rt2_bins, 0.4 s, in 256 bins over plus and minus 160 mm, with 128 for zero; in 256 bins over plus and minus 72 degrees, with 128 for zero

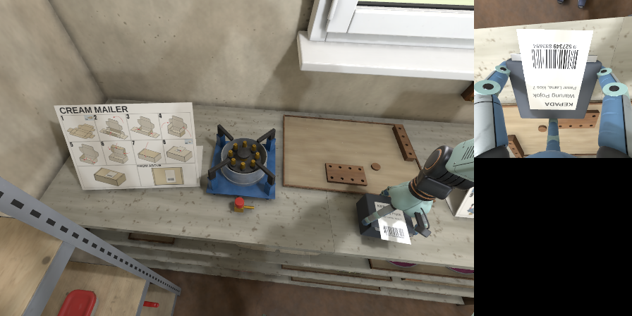R 436 -103 904, 0 0 -100, 35 94 -1, 125, tips 0 -75 148, 60 41 149, -54 32 152. Base. Camera 41 234 1545, 56 20 -81, 33 -94 0

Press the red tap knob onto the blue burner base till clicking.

0 126 168 127 128 128 128 58 128 128 128 128 128 128 128 128 128 128 128 128
